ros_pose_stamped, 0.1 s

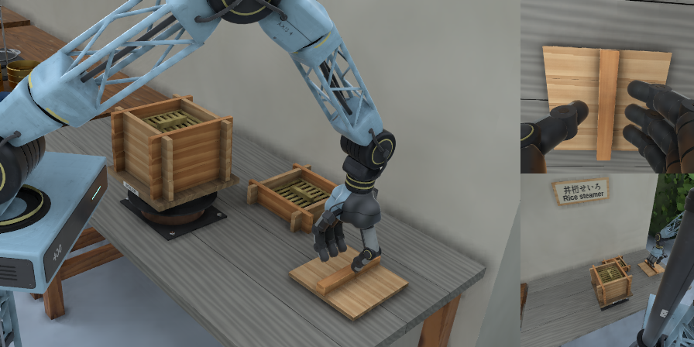R 693 241 91, -3 2 -100, -72 69 4, 43, tips 0 -35 175, 30 32 178, 0 31 178, -30 32 178. Base. Camera 535 -852 847, -3 89 -46, 100 7 6
pose: {position: {x: 0.6933, y: 0.2405, z: 0.0906}, orientation: {x: 0.390, y: -0.920, z: -0.016, w: 0.010}}
gripper: {position: 0.0427}
thumb: {thumb_x: 0.0000, thumb_y: -0.0346, thumb_z: 0.1754}
index: {index_x: 0.0303, index_y: 0.0316, index_z: 0.1782}
middle: {middle_x: 0.0000, middle_y: 0.0315, middle_z: 0.1784}
ring: {ring_x: -0.0303, ring_y: 0.0319, ring_z: 0.1781}
base: {forward: 0.0000, left: 0.0000, turn_left: 0.000}

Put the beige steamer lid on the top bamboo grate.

pose: {position: {x: 0.7018, y: 0.2502, z: 0.0789}, orientation: {x: 0.390, y: -0.920, z: -0.016, w: 0.006}}
gripper: {position: 0.0426}
thumb: {thumb_x: 0.0000, thumb_y: -0.0349, thumb_z: 0.1754}
index: {index_x: 0.0303, index_y: 0.0322, index_z: 0.1784}
middle: {middle_x: 0.0000, middle_y: 0.0320, middle_z: 0.1783}
ring: {ring_x: -0.0303, ring_y: 0.0324, ring_z: 0.1785}
base: {forward: 0.0003, left: 0.0000, turn_left: 0.000}
